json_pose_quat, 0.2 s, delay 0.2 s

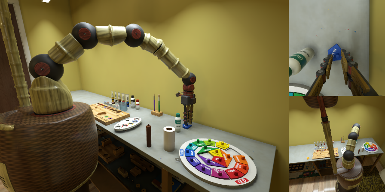R 639 -424 47, -1 0 -100, 97 -24 -1, 24. Base. Camera -225 -706 446, 79 57 -25, 58 -81 -3
{"arm": {"position": [0.639, -0.424, 0.047], "rotation": [0.002, -0.788, -0.616, 0.002], "gripper": 0.024}, "base": [0.000, 0.000, 0.000]}

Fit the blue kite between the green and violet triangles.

{"arm": {"position": [0.640, -0.424, 0.031], "rotation": [0.004, -0.788, -0.615, -0.001], "gripper": 0.000}}
